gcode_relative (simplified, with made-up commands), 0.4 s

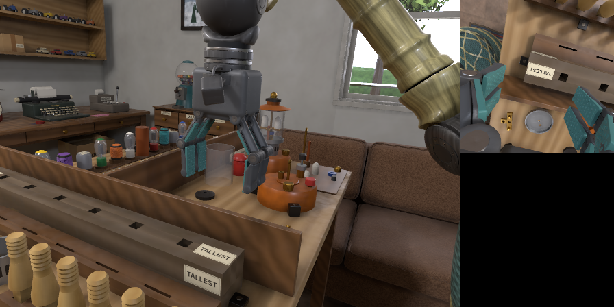R 595 -98 211, 0 -2 -100, 80 -60 1, 89. Camera 648 318 358, -14 -95 -27, -99 13 5

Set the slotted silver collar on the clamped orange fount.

G91 G1 X-0.6 Y-57.8 Z-0.3 A0.0 B0.0 C-5.4 S89.1
